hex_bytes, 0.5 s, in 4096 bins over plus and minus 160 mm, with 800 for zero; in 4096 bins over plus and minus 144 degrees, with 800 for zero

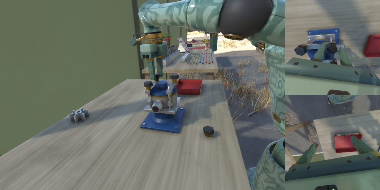R 380 96 857, 0 100 0, -29 0 -96, 110. L 40 144 575, 1 100 1, 63 -1 77, 41. Base. Camera 309, -4 36 93, 99 11 0

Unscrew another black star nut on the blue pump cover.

8008008008008008000008018017FC8017F9B94A0F800800800
